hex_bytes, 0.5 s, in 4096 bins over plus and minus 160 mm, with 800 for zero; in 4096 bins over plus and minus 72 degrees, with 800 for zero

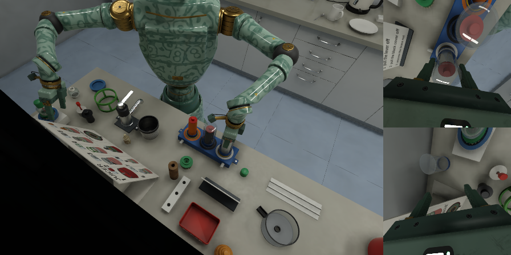R -551 720 567, -17 93 -32, 5 33 94, 80. L 169 756 463, -3 100 1, 31 0 95, 56. Base. Camera 898, 2 82 57, 100 -3 0

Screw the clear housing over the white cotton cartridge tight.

8008008008008008004577EC8018058057FEE799137FE801801
